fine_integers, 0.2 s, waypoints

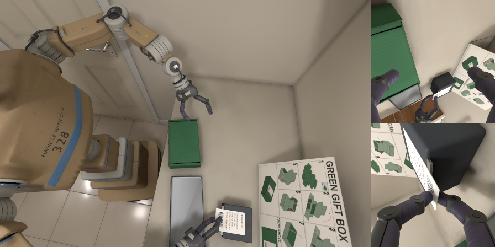R 625 -348 919, 80 47 -37, -46 10 -88, 0, tips 0 -8 147, 0 9 147. L 587 66 1013, 40 -51 -76, 88 -1 47, 92, tips 0 55 146, 0 -54 147. Base. Camera 538 -268 1670, -1 41 -91, 100 -6 -4
62505,-34814,91914,-15356,12441,-4770,0,0,-797,14688,0,858,14734,58729,6595,101307,18413,15979,-386,9229,0,5489,14610,0,-5399,14685,0,0,0

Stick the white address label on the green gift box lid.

62252,-34756,93180,-15364,12447,-4760,0,0,-339,14475,0,200,14426,58770,6599,101282,18409,15978,-391,9248,0,5468,14654,0,-5432,14682,0,-1,1
